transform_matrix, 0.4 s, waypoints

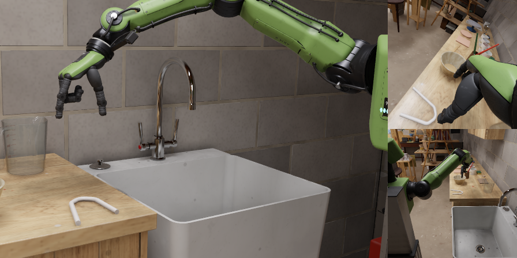R 626 -458 1129, 1 16 -99, 100 -1 1, 60, tips 15 -4 124, 15 98 125, 6 44 75, -10 40 66. Camera 1123 668 1341, -57 -80 -20, -82 58 4
matrix: 0.009 1.000 0.008 0.626 0.988 -0.011 0.155 -0.458 0.155 0.007 -0.988 1.129; gripper: 0.060; thumb: 0.015 -0.004 0.124; index: 0.015 0.098 0.125; middle: 0.006 0.044 0.075; ring: -0.010 0.040 0.066

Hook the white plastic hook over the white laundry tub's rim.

matrix: 0.006 1.000 0.008 0.626 0.987 -0.008 0.159 -0.458 0.159 0.007 -0.987 1.026; thumb: 0.014 -0.005 0.124
